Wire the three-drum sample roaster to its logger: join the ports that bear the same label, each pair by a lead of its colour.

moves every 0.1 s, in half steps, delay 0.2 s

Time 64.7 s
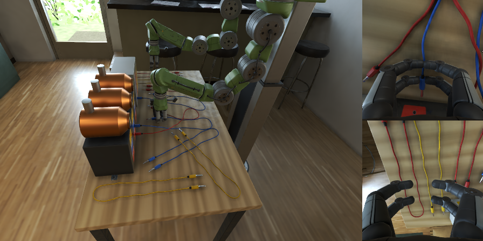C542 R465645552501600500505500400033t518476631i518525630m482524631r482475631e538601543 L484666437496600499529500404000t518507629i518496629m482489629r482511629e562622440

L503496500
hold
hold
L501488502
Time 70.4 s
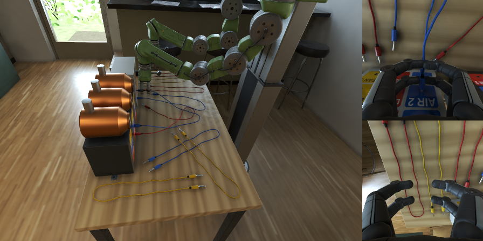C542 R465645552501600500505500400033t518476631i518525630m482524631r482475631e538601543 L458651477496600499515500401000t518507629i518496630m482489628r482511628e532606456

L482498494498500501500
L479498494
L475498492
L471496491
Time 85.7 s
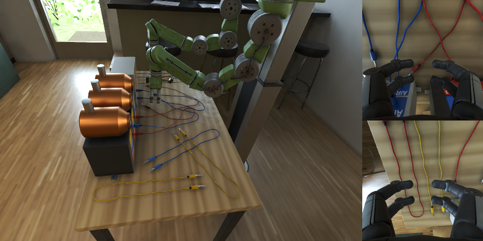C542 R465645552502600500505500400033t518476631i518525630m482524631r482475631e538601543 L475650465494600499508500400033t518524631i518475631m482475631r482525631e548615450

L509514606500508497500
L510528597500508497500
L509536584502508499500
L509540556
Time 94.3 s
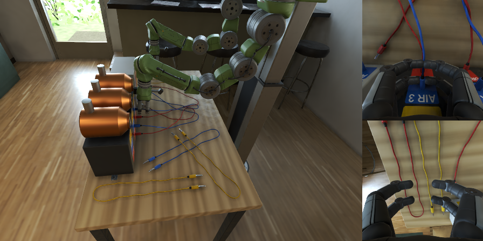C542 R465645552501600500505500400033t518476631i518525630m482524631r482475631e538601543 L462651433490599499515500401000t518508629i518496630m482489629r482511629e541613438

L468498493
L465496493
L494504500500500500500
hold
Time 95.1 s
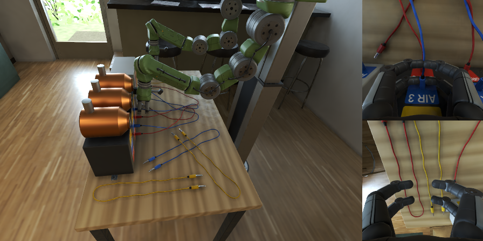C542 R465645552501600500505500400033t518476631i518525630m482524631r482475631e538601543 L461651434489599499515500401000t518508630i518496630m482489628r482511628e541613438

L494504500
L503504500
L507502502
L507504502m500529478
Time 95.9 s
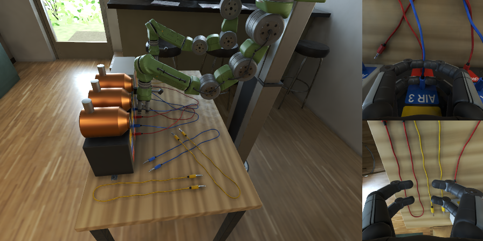C542 R465645552501600500505500400033t518476631i518525630m482524631r482475631e538601543 L462651433489599499515500401000t518508630i518496630m482489628r482511628e542613438

R501516452500498503500 L503504500t500507499i500494498m500499499r500501499
R501522433 L504504502t500516502i500480501m500487502r500512502
R499530413500498506500 L511494501t500517503i500477501m500485502r500514502
R499532403500498506500 L521482503i500478502m500486503r500514503
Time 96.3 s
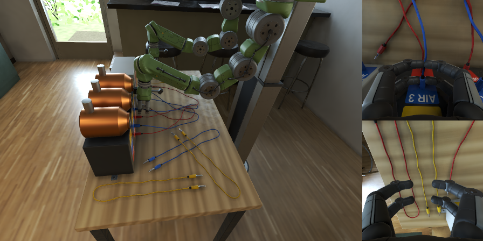C542 R465648545500600500505500400033t518476631i518525630m482524631r482475631e539603541 L462651434490599499515500401001t518511629i518494628m482488628r482513628e541613438

R499534411500498506500 L539464503500502500500t500504500i500492500m500494501r500506501
R501532428498498504500 L556458504500506500500i500499500m500499500r500501500
R502532456 L558466497500518497500t500499499i500503500
R503532482 L551482488500532494500m500501500
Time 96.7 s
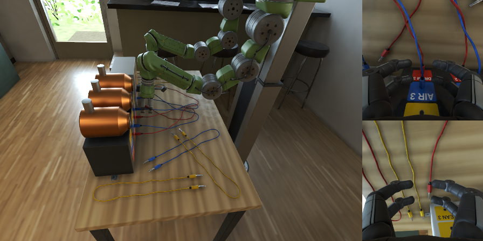C542 R464656525497600500507500400033t518476631i518525630m482524631r482475631e541609535 L469646434490599499513500401036t518525631i518473630m482474631r482526631e547613439

R502524496 L547496475499548490500r500499500
R500514500 L545504466498562489500
R500504500 L545506464498568489500
L544506465496566490500
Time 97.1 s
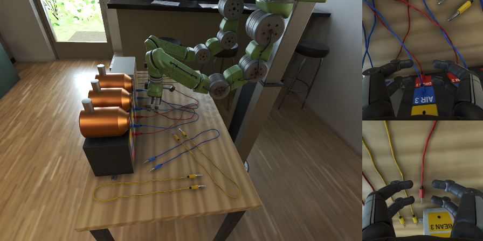C542 R464661523497600500507500400033t518476631i518525630m482524631r482475631e541611534 L479644430495600501481500402034t518525631i518475630m482475630r482525631e553611437

L535504473496552493500
L524502482498538494500
L513500491497522497500
L506500495499510498500
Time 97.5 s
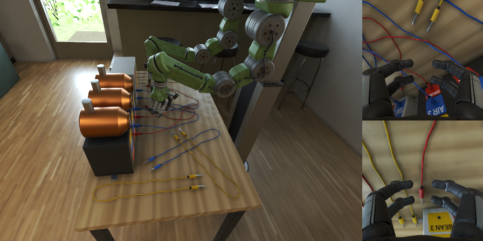C542 R464661522497600499507500400033t518476631i518525630m482524631r482475631e541611534 L486645424501600500446500416034t518525631i518475630m482475631r482525631e558607436

L503500497
R503500500501500502500
Le510476502
R503498500 Le510476502
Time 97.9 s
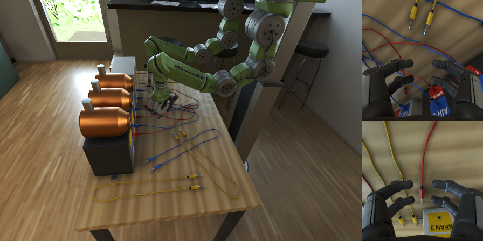C542 R464661523497600499507500400033t518476631i518525630m482524631r482475631e541611534 L487645423501600500442500418034t518525631i518475630m482475631r482525631e558607436

Le510476502
Le508478501
L501500502
R500498500
hold
L503498500
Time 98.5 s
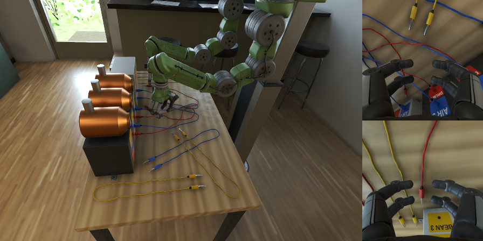C542 R464661523496600500507500400033t518476631i518525630m482524631r482475631e541611534 L487645423501600499442500418034t518525631i518475630m482475631r482525631e558607436

hold
hold
R501506502t500504500i500495500m500495500r500505500
R500514503
R500526503500502500500i500495500m500495500r500505500
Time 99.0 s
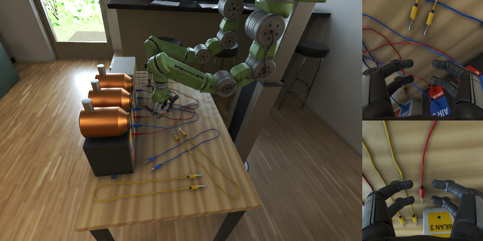C542 R464661523496600500507500400033t518476631i518525630m482524631r482475631e541611534 L487645423501600499442500418034t518525631i518475630m482475631r482525631e558607436

R500532503t500503500i500495500m500495500r500505500
R501534502500502500500i500495500m500495500r500505500
R501528502t500503500i500495500m500495500r500505500
R501520502t500503500i500495500m500495500r500505500
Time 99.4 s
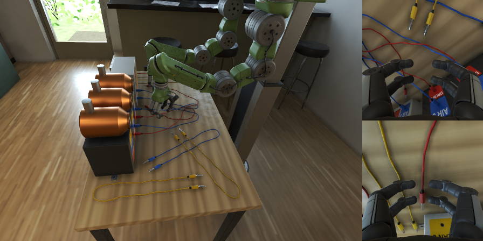C542 R463667523497600500506500400021t518481631i518518631m482517631r482482631e541613534 L487645423501600499442500418034t518525631i518475630m482475631r482525631e558607436

R501510502t500504500i500495500m500495500r500505500
R501504502t500504500i500495500m500495500r500505500
Rt500504500i500495500m500500499r500500499
R503502500t500504500i500495500m500500499r500500499
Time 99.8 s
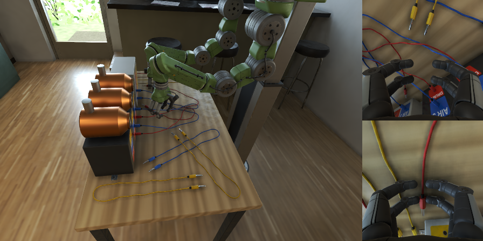C542 R463670523496600500506500400013t518484630i518513630m482513631r482486631e541614534 L487645423501600499442500418034t518525631i518475630m482475631r482525631e558607436

Rt500504500i500495500
Rt500504501i500495501
Rt500504501i500496501
Rt500504500i500495500
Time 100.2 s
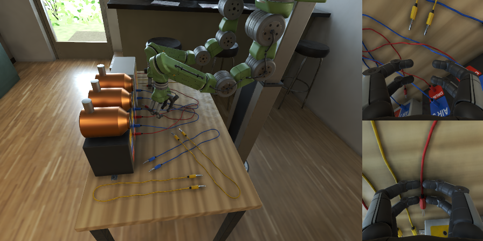C542 R463670523496600500506500400001t518490630i518507630m482514631r482486631e541614534 L487645423501600499442500418034t518525631i518475630m482475631r482525631e558607436

Rt500504500i500494500
Rt500502499i500499499
Rt500508494i500487491m500487493r500513493
Rt500516487i500476480m500476483r500524483
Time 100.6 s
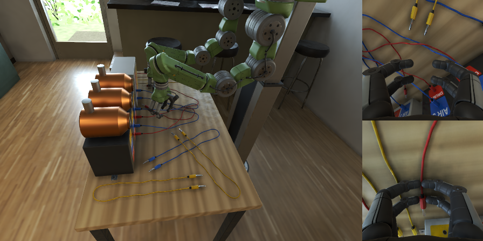C542 R463670523496600500506500400000t518491632i518506632m482514631r482486631e541614534 L487645423501600499442500418034t518525631i518475630m482475631r482525631e558607436

Rt500522482i500469471m500469475r500531475
hold
Rt500520484i500470473m500471477r500529477
hold
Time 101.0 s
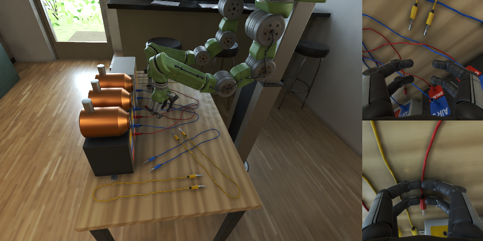C542 R463670523497600500506500400000t518493629i518505630m482511629r482488629e541614534 L487645423501600499442500418034t518525631i518475630m482475631r482525631e558607436

hold
R503490500
R503478500
R503458492
R507446478
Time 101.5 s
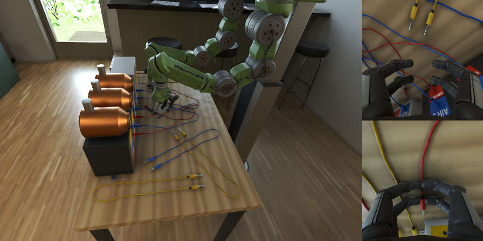C542 R463669523497600500506500400000t518493629i518505630m482511629r482488629e542614534 L487645423501600499442500418034t518525631i518475630m482475631r482525631e558607436

R515446453500496500500
R524460429499494498500
R528486413499494498500
R524508408499494498500
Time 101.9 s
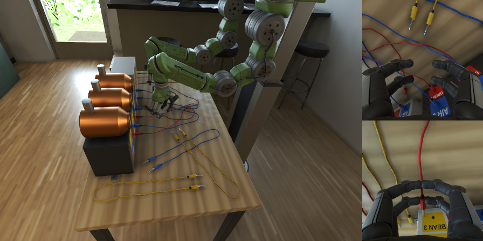C542 R465660516496600500507500400000t518493629i518505630m482511629r482488629e542612533 L487645423501600499442500418034t518525631i518475630m482475631r482525631e558607436

R510524420500494500500
R495528439500496500500
R481522463
R476510484
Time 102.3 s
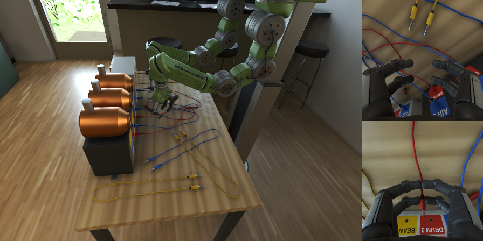C542 R468662499497600500511500401000t518493629i518505630m482511629r482488629e542612527 L487645423501600499442500418034t518525631i518475630m482475631r482525631e558607436

R480504496
R490500501
hold
R501500502498498501500
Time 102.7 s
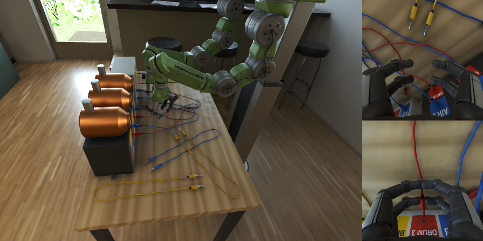C542 R464664495497600500512500401000t518493629i518505630m482511629r482488629e537611524 L487645423501600499442500418034t518525631i518475630m482475631r482525631e558607436

hold
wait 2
R500498500
R497496500
R493496498
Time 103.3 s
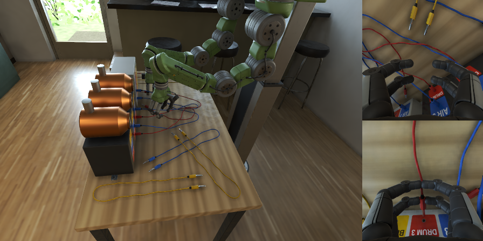C542 R464665495497600499513500401000t518493629i518505630m482511629r482488629e537611524 L487645423501600499442500418034t518525631i518475630m482475631r482525631e558607436

R490496498
R490496498
R490496498
R492498499
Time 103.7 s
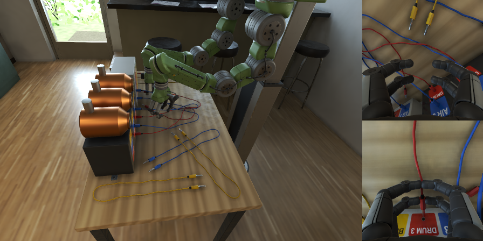C542 R462664495497600499513500401000t518493629i518505630m482511629r482488629e536611524 L487645423501600499442500418034t518525631i518475630m482475631r482525631e558607436

R492498499
R492498499
R489498499
R489496499
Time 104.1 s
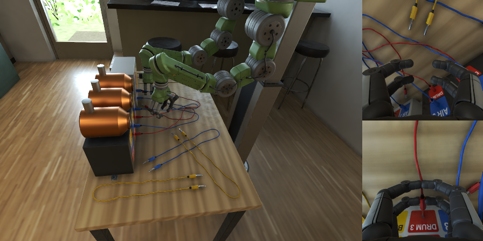C542 R460664495497600499512500401000t518493629i518505630m482511629r482488629e533610523 L487645423501600499442500418034t518525631i518475630m482475631r482525631e558607436

R490496498
R490498498
R489498499
R489498499500498503500r500530477
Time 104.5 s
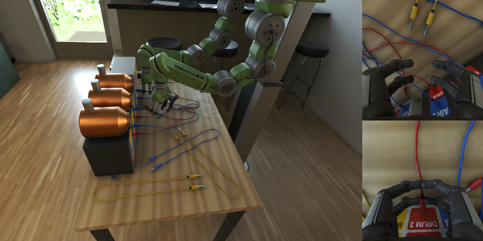C542 R458664494497600499512500401000t518493629i518505630m482511629r482488629e531609523 L487645423501600499442500418034t518525631i518475630m482475631r482525631e558607436

R487498498
R487498498501500504500
R485496497
R483496499500500503500
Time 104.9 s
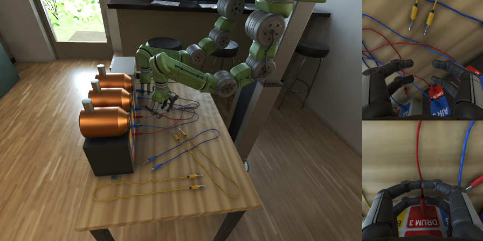C542 R456664494496600499513500401000t518493629i518505630m482510629r482488629e530608522 L487645423501600499442500418034t518525631i518475630m482475631r482525631e558607436

R482498497
R482498497500498503500
R482496497
R482496497
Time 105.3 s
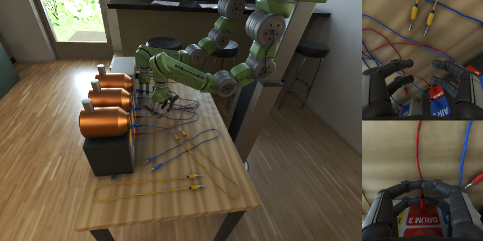C542 R454664494495600499512500401000t518493629i518505630m482510629r482488629e529608522 L487645423501600499442500418034t518525631i518475630m482475631r482525631e558607436

R479496497
R476496497
R470496496
R468496496
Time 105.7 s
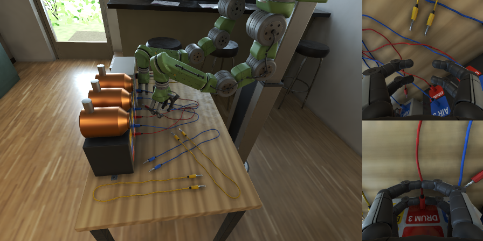C542 R453664494495600499512500401000t518493629i518505630m482510629r482488629e527607521 L487645423501600499442500418034t518525631i518475630m482475631r482525631e558607436

R468496496r500530478
R494504500500500500500
hold
hold
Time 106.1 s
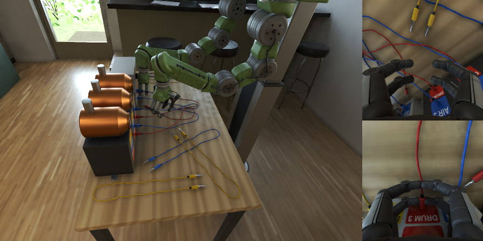C542 R453664494494600499512500401000t518493629i518505630m482510628r482488628e527607521 L488644424501600499442500418034t518525631i518475630m482475631r482525631e558607436

hold
Rm500472479
hold
R493502498
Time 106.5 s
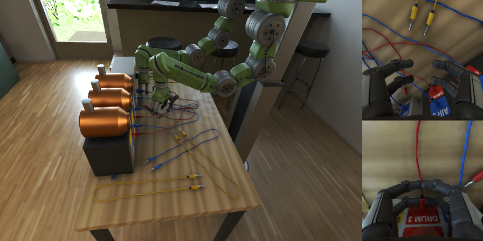C542 R453664494494600499512499401000t518493629i518505630m482510628r482488628e528608522 L487645423501600499442500418034t518525631i518475630m482475631r482525631e558607436

R502502499
R506502500
R506504500
hold
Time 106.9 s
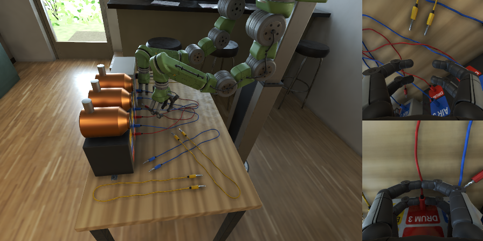C542 R453664494494600499512500401000t518493629i518505630m482510628r482488628e529608522 L487645423501600499442500418034t518525631i518475630m482475631r482525631e558607436

hold
R504504499500500497500t500518485i500472475m500473480r500528480 L501502510
Rt500507493i500485487m500485490r500517490 L500506524
R503504500t500492500i500508499m500504500r500498500 L495514546501500502500e502504511
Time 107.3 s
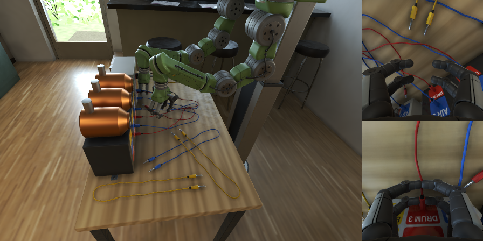C542 R453664494494600499512500401000t518493629i518505630m482510628r482488628e529608522 L487645423501600499442500418034t518525631i518475630m482475631r482525631e558607436

R504502499t500483501i500520501m500514502r500488502 L494520566503498503500e507504518
R511494501t500482502i500523502m500516502r500487502 L491526584e504510523
R521482503r500487503 L489530597501498504500
R535466510t500496501i500506500m500505501r500495501 L488530603501498504500
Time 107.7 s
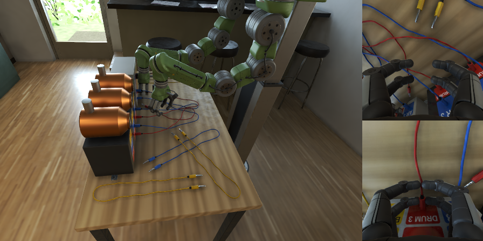C542 R453664493495600499512499401017t518482630i518515630m482517629r482482629e529608522 L485649434500600500443500418034t518525631i518475630m482475631r482525631e559608439

R547454515m500503501r500499500 L490528599504498505500
R541456536500498500500t500501500 L487524580504498505500
R524466558500496497500i500499500 L480522560
R504474584502494496500m500499500r500501500 L456520535
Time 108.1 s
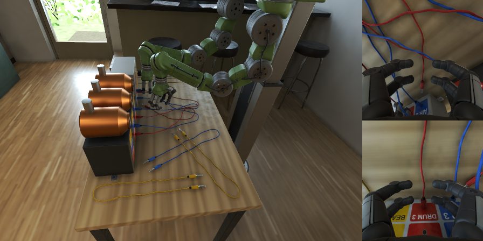C542 R460658496494600499512499401035t518474631i518525630m482525631r482474631e536609525 L482655454498600501444500417034t518525631i518475630m482475631r482525631e557613445

R489478604502494496500t500501500 L439522515
R485480614502494496500 L442516503
R483480615502494496500 L459510496
R486478615503494495500 L476502494
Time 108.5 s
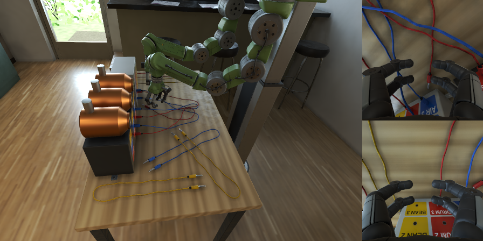C542 R461652514496600499516499401033t518475631i518525630m482525631r482475630e536607532 L473660461498600501444500417034t518525631i518475630m482475631r482525631e548612447

R488476611502494496500 L490500495
R488476608503494497500
R485480602503494497500
R488484581503494497500
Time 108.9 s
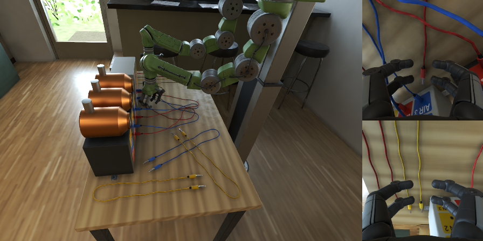C542 R457649535499600499520499402033t518476631i518525630m482524631r482475630e533604537 L468661460498600502444500417034t518525631i518475630m482475631r482525631e545611447

R492488555
R498492528
R500494513
hold
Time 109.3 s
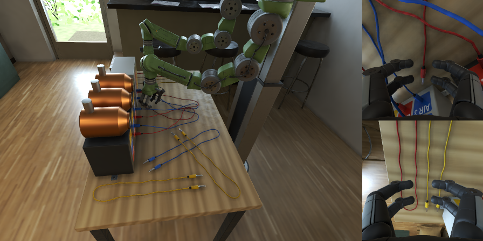C542 R455646552501600500524500403033t518476631i518525630m482524631r482475630e529600544 L468661460497600502444500417034t518525631i518475630m482475631r482525631e545611447

R503498500
hold
hold
L500506497t500498500i500502500m500503500r500497500
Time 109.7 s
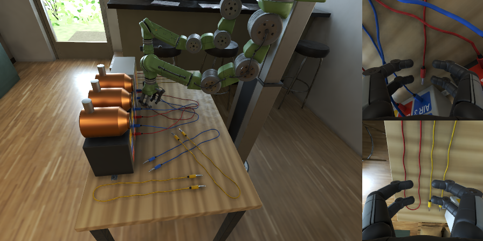C542 R455645554501600500524500403033t518476631i518525630m482524631r482475630e529600544 L468661460497600502444500417034t518525631i518475630m482475631r482525631e545611447

L499516498501502502500t500496500i500505500m500505500r500495500
L499526498t500496500m500505500r500495500
L500530497500504500500t500496500i500505500m500505500r500495500
L500532497i500505500m500505500r500495500
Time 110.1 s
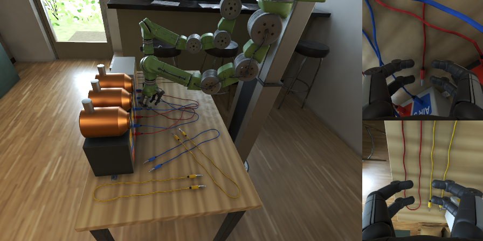C542 R455645554501600500524500403033t518476631i518525630m482524631r482475630e529600544 L468663460497600502444500417028t518522631i518478630m482478631r482522631e545612447

L502528499t500497500i500505500m500505500r500495500
L502518499t500497500i500505500m500505500r500495500
L503510500t500496500i500505500m500505500r500495500
L503504500t500496500i500505500m500505500r500495500
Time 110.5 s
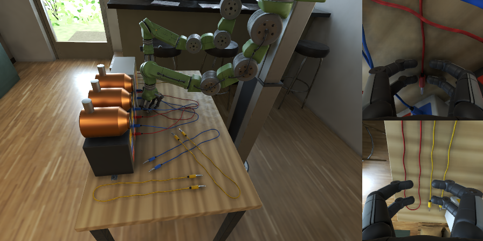C542 R455645554501600500524500403033t518476631i518525630m482524631r482475630e529600544 L467670460498600502442500418019t518519631i518484630m482484631r482516631e545613447

Li500505500m500502500r500498500
Lt500497501i500504501m500499500r500501500
Lt500496500i500504500
Lt500496500i500505500
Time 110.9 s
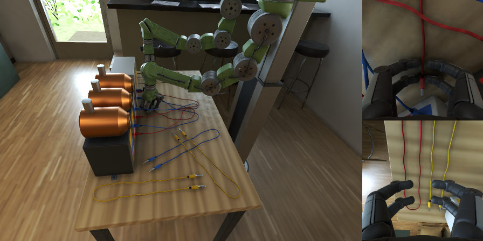C542 R455645554501600500524500403033t518476631i518525630m482524631r482475630e529600544 L467670460497600502442500418008t518514630i518490630m482486631r482514631e545613447

Lt500496500i500505500
Lt500497501r500499500
Lt500497501i500504501
Lt500496500i500505500
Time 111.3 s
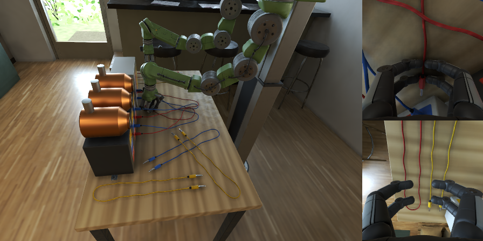C542 R455645554501600500524500403033t518476631i518525630m482524631r482475630e529600544 L467670460497600502442500418001t518510630i518493630m482485631r482515631e545613447

L503504497t500496500
Lt500497497i500507496m500507497r500493497
Lt500488491i500519486m500520488r500481488
Lt500481484i500529474m500529477r500471477
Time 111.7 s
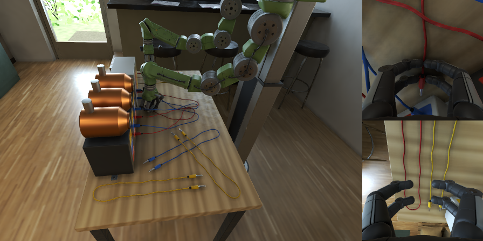C542 R455645554501600500524500403033t518476631i518525630m482524631r482475630e529600544 L467670460497600502442500418000t518509631i518494632m482485631r482514631e545613447

Lt500479483i500530472m500530475r500470475
hold
Lr500471478
Lt500481485i500529474m500530477
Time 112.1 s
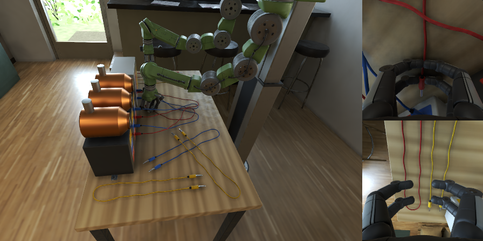C542 R455645554501600500524500403033t518476631i518525630m482524631r482475630e529600544 L467670460497600502442500418000t518506629i518496629m482488629r482511628e545613447

hold
hold
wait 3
L511492501r500471477
L524484503
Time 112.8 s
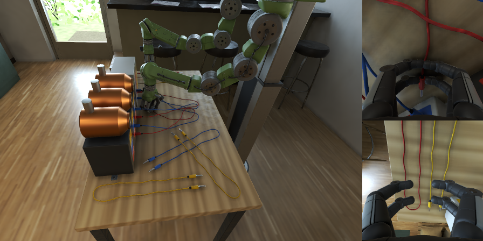C542 R455645554501600500524500403033t518476631i518525630m482524631r482475630e529600544 L467670460497600502442500418000t518506628i518496629m482488629r482511629e545613447

L541472507501498502500
L552466511500496500500
L545450519500484500500
L529434530500472500500i500530472
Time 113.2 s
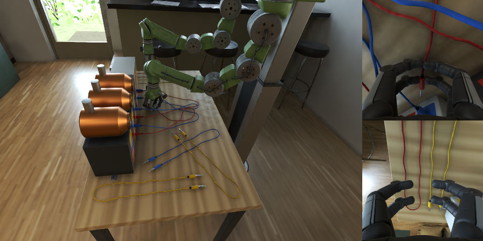C542 R455645554501600500524500403033t518476631i518525630m482524631r482475630e529600544 L474666461497600502444500417000t517506629i518496630m482488629r482511629e552615447

L510422542499462498500
L498420552500456497500
L490432564500452497500
L487454577500452497500
